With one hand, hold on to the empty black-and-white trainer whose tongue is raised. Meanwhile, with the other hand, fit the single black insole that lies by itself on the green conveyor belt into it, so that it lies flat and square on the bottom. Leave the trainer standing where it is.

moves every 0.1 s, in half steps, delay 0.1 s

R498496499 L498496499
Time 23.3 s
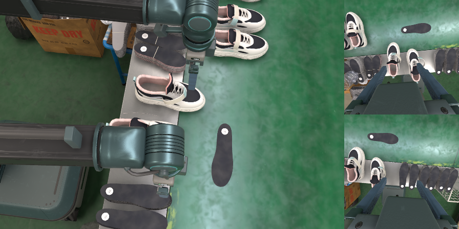C570 R493684278499600500489500401080e469621279 L510684346500600500488500401080e485621348

R506496508503508499500 L492496499493506502500
R519496519505522497500 L480494502484518505495
R527496526507530498500 L473492504477526507500
R529496528507530498500 L474490502475526506500
R530496529509532499500 L475486500473526504500
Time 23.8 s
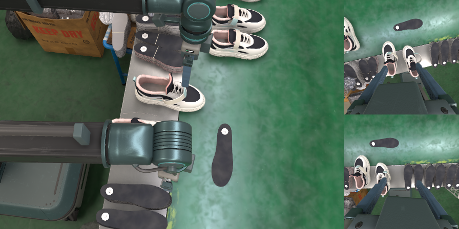C570 R498684282501600504473504404080e472621280 L507684346495599487475486404075e484621353

R529494528509532499500 L477484501472526501496
R529494526509532499500 L479480501473526499500
R529494526509530499500 L481480500473526498497
R529494528509530499500 L483476501472526495500
R527494528511530499500 L484474503473524493500
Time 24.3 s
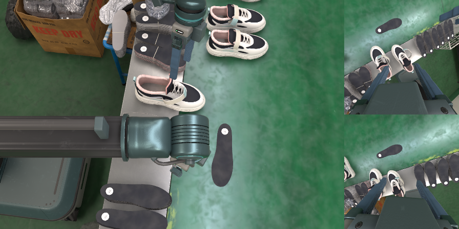C570 R507684290504599511446511417080e479621282 L501680346490593465452464420068e483621366

R527492526510532501500 L486472504473524493500
R529492526510532501500 L488470504472524491496
R527492528510530501500 L490470505472522489500
R527492528509530503500 L490466505473522487500
R527492526509530503500 L491466508473522487500
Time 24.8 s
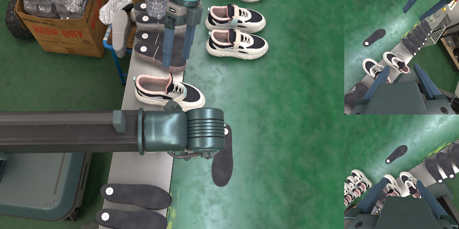C570 R515683297507598518424517437080e485621285 L499673347487582445433452443064e481621378

R529492526511532504500 L493464508473522485496
R525492525511530504500 L492464510474520483500
R527492526511530504500 L492462510473518480500
R525490525509530505500 L494460513473516480500
R527490528511530506500 L496458513475518481496
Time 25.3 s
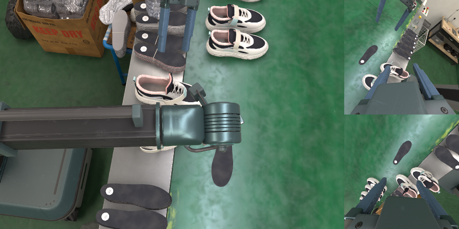C570 R523682304509596525409518464080e491621287 L497665350487568428417453470060e480621389

R527490528511530506500 L498460514475516479500
R525492525511530506500 L497460516474516477500
R525490525511530506500 L496458518474514477500
R526488523513530506500 L498456520475514475496
R526488523512528508500 L498456520477514475500
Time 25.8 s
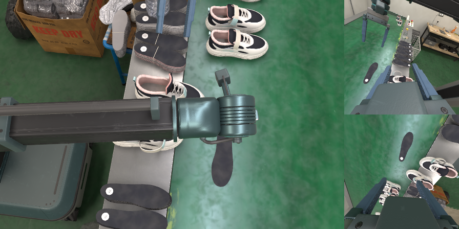C570 R531681312511594532401514493080e498621290 L497655355488552416406467493052e480621400

R526490523512528508500 L497456522477512474500
R525490525512528508500 L497456522477510474500
R525488525512528508500 L498456525478510472496
R525488525512530508500 L498454525478510472500
R526488523511530510500 L498454525478508472500
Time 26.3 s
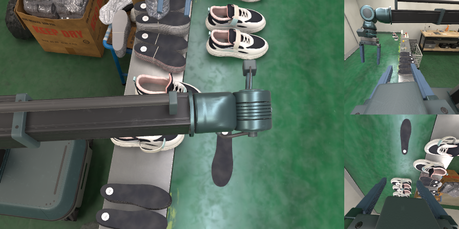C570 R538679319513591539402505521080e504621293 L497644361490536407401493508048e479621410

R518490516508522507500 L498464520484506478500
R506492508
L496492499499500497500
hold
L496494499500500500500
